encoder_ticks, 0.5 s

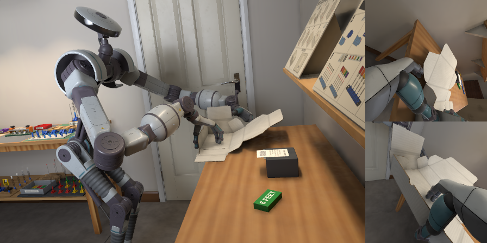R joints 64 41 -56 121 37 -71 34, 616 -39 22, -2 3 -100, 85 53 0, 99, tips 22 -2 153, 30 118 155, 6 117 153. L joints 66 49 -50 76 129 -51 29, 781 211 63, -24 -97 -9, -85 16 51, 119, tips 22 13 152, 30 -130 153, 6 -131 155. Torso joints 449. Base. Camera 872 -1488 495, -24 94 -23, 97 22 -13
2772,2514,1412,3423,2465,1244,2432,99,22,-2,153,30,118,155,6,117,153,2803,2600,1477,2907,3520,1463,2375,119,22,13,152,30,-130,153,6,-131,155,449,0,0,2048

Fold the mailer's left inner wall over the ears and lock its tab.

2777,2508,1407,3402,2493,1232,2425,98,22,-1,153,30,117,155,6,117,154,2765,2645,1472,3029,3519,1492,2421,119,23,12,151,30,-129,153,6,-131,155,448,0,0,2048
